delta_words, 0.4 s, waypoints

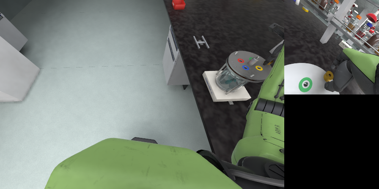R 631 368 397, 12 99 5, 93 -13 35, 27, tips 14 17 124, 15 75 125, 7 43 67, -11 41 59. Base. Camera 1407, 0 87 49, 100 0 0

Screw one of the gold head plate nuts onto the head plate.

R right 18 up 1 away 20 ccw 4 close 1t502497500i500504500m500500508r501499506 B499500500
